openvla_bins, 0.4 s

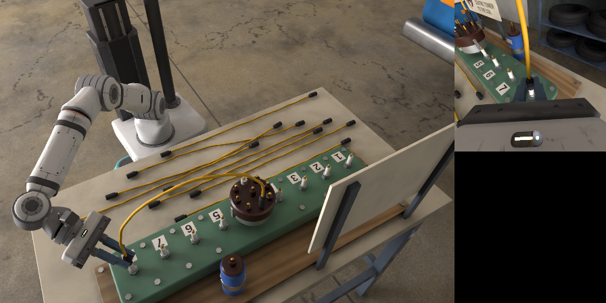R -225 240 774, 84 51 18, -29 71 -64, 15. Base. Camera 867, -3 -65 -76

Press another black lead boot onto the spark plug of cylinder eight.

128 128 128 127 129 127 0 128 128 128
